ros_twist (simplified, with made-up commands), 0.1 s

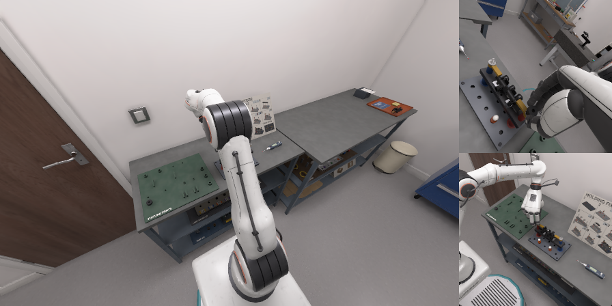R 565 -139 165, 0 -1 -100, -90 -44 1, 19, tips 21 44 176, 34 85 178, 9 85 178, -15 60 80, -31 60 73. Base. Head -28 45. Camera 15 118 745, 63 -34 -70, -47 -88 0

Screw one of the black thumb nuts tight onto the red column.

twist: {linear: {x: -0.001, y: 0.000, z: -0.005}, angular: {x: -0.02, y: -0.02, z: -1.95}}
gripper: {position: 0.005}
thumb: {thumb_x: 0.000, thumb_y: 0.000, thumb_z: 0.000}
index: {index_x: 0.000, index_y: 0.000, index_z: 0.000}
middle: {middle_x: 0.000, middle_y: 0.000, middle_z: 0.000}
ring: {ring_x: 0.000, ring_y: 0.000, ring_z: 0.000}
little: {little_x: 0.000, little_y: 0.000, little_z: 0.000}
cmd_vel: {linear: {x: 0.000, y: 0.000}, angular: {z: 0.00}}
head: {pan: 0.00, tilt: 0.00}
